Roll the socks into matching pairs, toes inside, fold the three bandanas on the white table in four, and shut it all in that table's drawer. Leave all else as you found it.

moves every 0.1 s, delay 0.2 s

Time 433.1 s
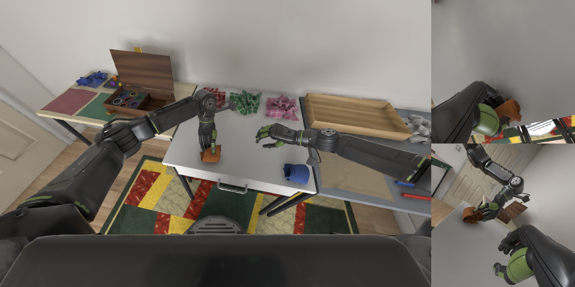C555 R551626342455587521422450538025t515527624i521566625m504566625r487567622l473568610e629566268 L500632335513562422511421440011t515463623i521440625m504436625r488437621l473440609e435581310 E500555

L499500499502500500500
L499500501507500500500t501500500i500499500m500499500r500497501l499497500
L498500503513500501500t500510501i500491501m500492501r499491501l499489501
L498500503516500502500t500520502i500483501m500486501r499485501l498483501
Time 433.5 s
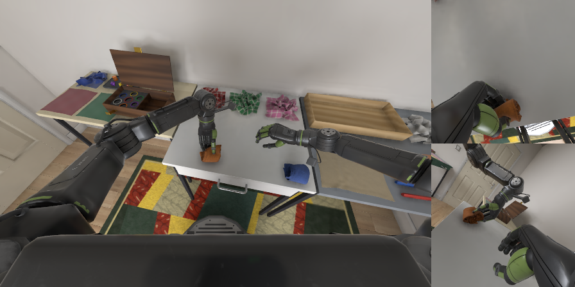C555 R551626342455587521422450538025t515527624i521566625m504566625r487567622l473568610e629566267 L500632335513562423511422439011t515463623i521440625m504436625r488437621l473440609e434581310 E500555

L498500503517500503500t500521501i500483500m500486500r500486500l498483500
L499501504517500503500l501488499
L498502504516500503500i500495500l502493499
L498503504516500503500
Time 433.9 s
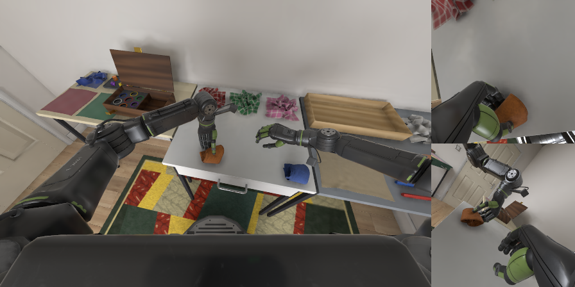C555 R551626342455587521422450538025t515527624i521566625m504566625r487567622l473568610e629566268 L499632337511578438513437424041t515480625i521425626m504424626r487423622l471424610e430580309 E500555

L498503504516500503500
L498502503516500503500
L499502502516500502500
L499502502517500502500e497497500
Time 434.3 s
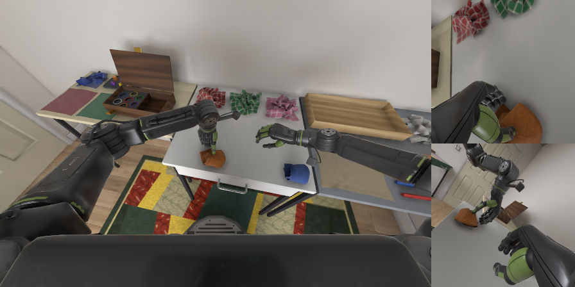C555 R551626342455587521422450538025t515527624i521566625m504566625r487567622l473568610e629566268 L499634340507591459516458411052t515486624i521419626m504420625r488419622l473417609e427580309 E500555

L499502502517500503500
L498501503516500503500
L499501502516500503500
L499499501516500503500
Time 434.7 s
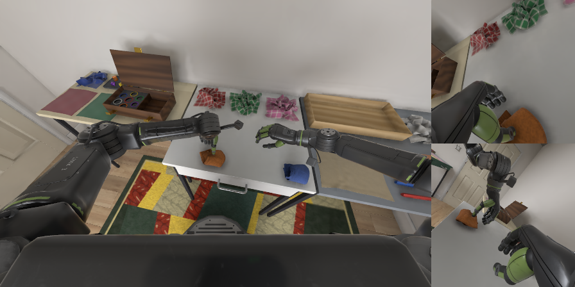C555 R551626342455587521422450538025t515527624i521566625m504566625r487567622l473568610e629566268 L498634343503598482517482403052t515487624i521419626m504420625r488419622l473417609e426580308 E500555

L499498500516500502500
L499498498516500502500
L499498497515500503500
L500499497510500502500e505499502
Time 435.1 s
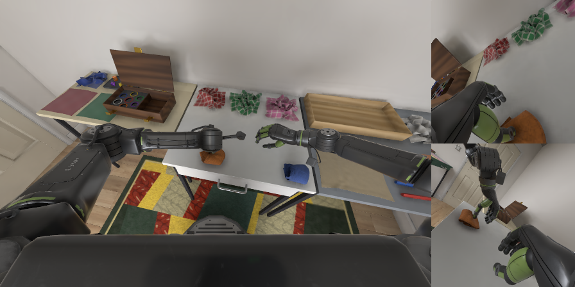C555 R551626342455587521422450538025t515527624i521566625m504566625r487567622l473568610e629566268 L498634345499600506517506402052t515487624i521419626m504420625r488419622l473417609e426581308 E500555

hold
hold
hold
hold
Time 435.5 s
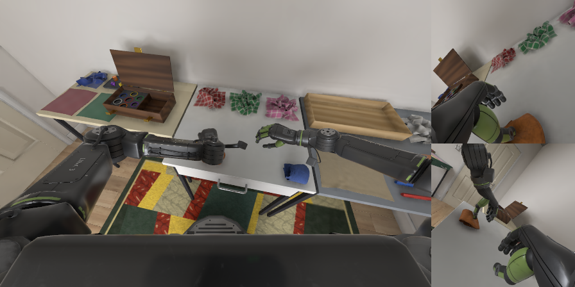C555 R551626342455587521422450538025t515527624i521566625m504566625r487567622l473568610e629566268 L498633345497598521517521404052t515487624i521419626m504420625r488419622l473417609e427582308 E500555

hold
L499503499
L499505499
L499507499
L499506499
L499504499
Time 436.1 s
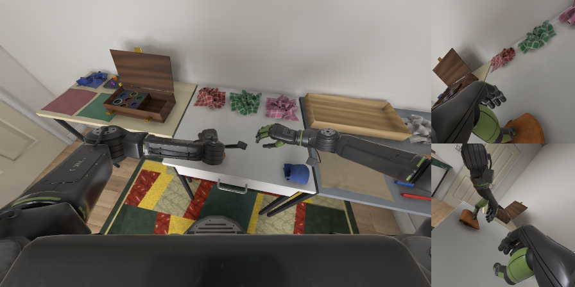C555 R551626342455587521422450538025t515527624i521566625m504566625r487567622l473568610e629566268 L498634345496598521517521404052t515487624i521419626m504420625r488419622l473417609e427582308 E500555

hold
L499502500t500501500
hold
hold
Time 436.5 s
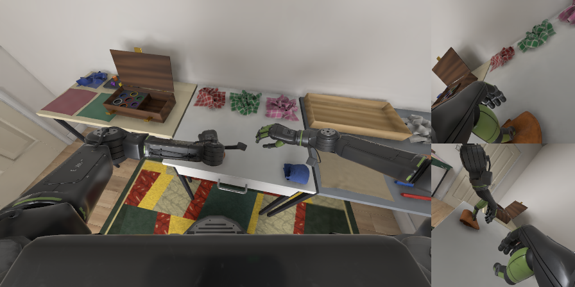C555 R551626342455587521422450538025t515527624i521566625m504566625r487567622l473568610e629566268 L498635345497598521517521404051t515486624i521419626m504420625r488419622l473417609e427583308 E500555

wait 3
L496502500
L492503501t500502500
L489503502
L487502502
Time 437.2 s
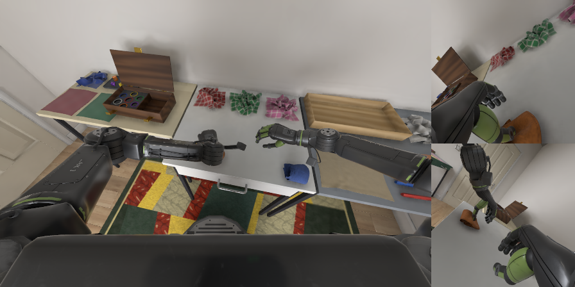C555 R551626342455587521422450538025t515527624i521566625m504566625r487567622l473568610e629566268 L497635345497598521517521404052t515486624i521419626m504420625r488419622l473417609e427583307 E500555

L484502503
L482502504
L478502505e481493496
L475502506e479491495
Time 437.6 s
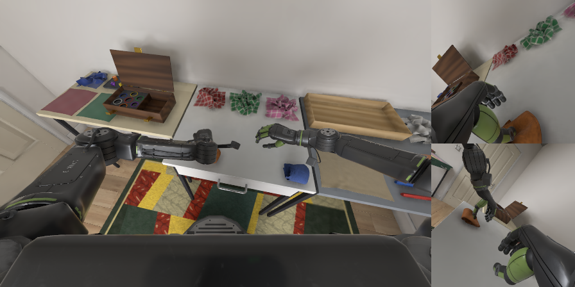C555 R551626343455587521422450538025t515527624i521566625m504566625r487567622l473568610e629566268 L492636346497598520517521404052t516487624i521419626m504420625r488419622l473417609e422582306 E500555

L472502506t499500501e477491493
L471502507e476492491
L470502507e476492490
L470502507e477492490
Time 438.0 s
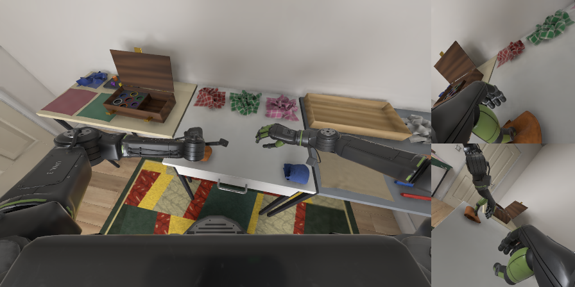C555 R551626343455587521422450538025t515527624i521566625m504566625r487567622l473568610e629566268 L482636349497598520517521404052t516487625i521419626m504420625r488419622l473417609e414579304 E500555

L472502506t498501500e479492490
L474502506
L476502505
L479502505
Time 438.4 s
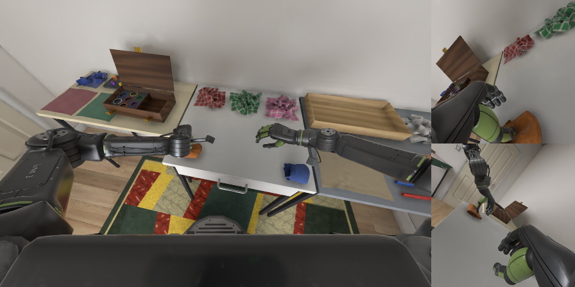C555 R552626343455587521422450538025t515527624i521566625m504566625r487567622l473568610e630566268 L470635352497598520517521404052t515487625i521419626m504420625r488419622l473417609e404576299 E500555

L483502504t499500499
L485502503
L488502502
L490502502
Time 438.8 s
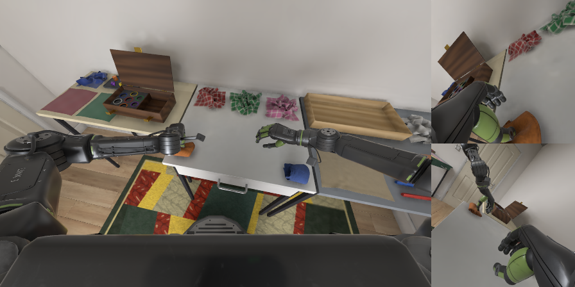C555 R552626343455587521422450538025t515527624i521566625m504566625r487567622l473568610e630566268 L463635354497598520517521404052t515487624i521419626m504420625r488419622l473417609e398574296 E500555

L494502501
hold
hold
R496497505501504500500t500494500i500507500m500507500r500506500l500507500 L499493499501499500500t500501500
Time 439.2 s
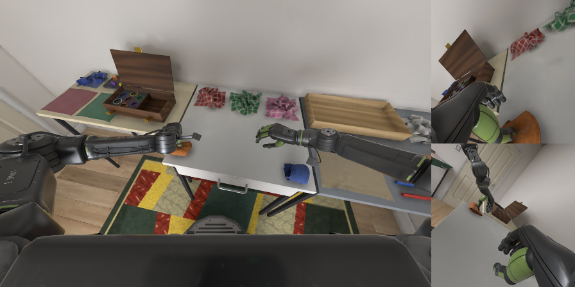C555 R552626343455587521422450538025t515527624i521566625m504566625r487567622l473568610e630566268 L460635355497598520517521404052t515486624i521419626m504420625r488419622l473417609e396573294 E500555

R492493511501508501500t500488500i500513500m500513500r500511500l500513500e499503500 L499484499502500500500e497490501
R489490514502510502500i500512500r500511500e498505501 L500480499504503500500e494488499
R488491514502511502500r500507500e498504503 L501479499506506500500e492489496
R487491515502511502500e497502507 L504479501508509500500
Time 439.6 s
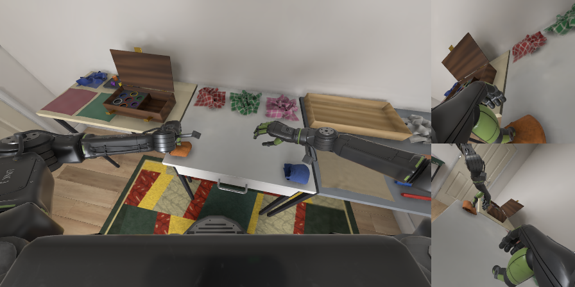C555 R550624346456586525426449543041t515519624i521575625m504575625r487575622l473578610e629567268 L460631355497597522517522404052t515487624i521419626m504420625r488419622l473417609e395571294 E500555

R488491516501512502500e496498511 L508480503509512501500
R489492514501511501500e496494512 L511483505509513501500
R491494512502510501500 L513486507508512500500
R492497509502509502500 L513492507507510500500
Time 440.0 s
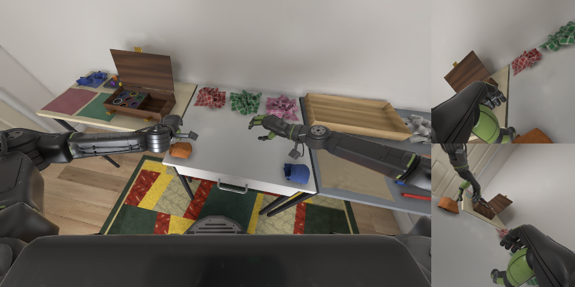C555 R545619353459584534435446554050t515515624i521579625m504579625r487579622l473581610e628568271 L462622356500594533502533406052t515487624i521419626m504420625r488419622l473417609e392568292 E500555

R495499506501508501500 L511495506506508500500
L507498502
R499500500 L502500500
hold
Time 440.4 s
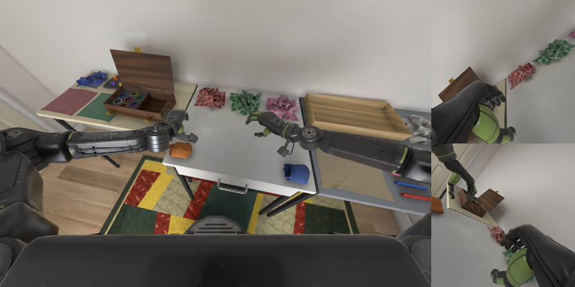C555 R542618357462583541443444560050t515515624i521579625m504579625r487579622l473581610e626565276 L468618360504591542489542410052t515487624i521419626m504420625r488419622l473417609e392567292 E500555

hold
B502499495
B508497481
B516495463
L501502501500500500500 B523493449
